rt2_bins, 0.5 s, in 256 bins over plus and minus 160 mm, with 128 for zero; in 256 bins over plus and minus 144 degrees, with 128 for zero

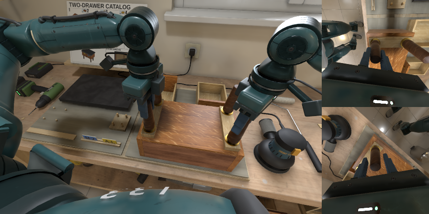R 411 -47 238, 0 0 -100, -91 41 0, 44. L 345 196 241, 0 0 -100, 100 3 0, 27. Base. Head 26 45. Camera 102 36 541, 63 31 -71, 44 -90 0

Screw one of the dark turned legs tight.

0 128 128 127 128 128 123 245 128 128 126 128 128 123 254 128 128 128 128 128
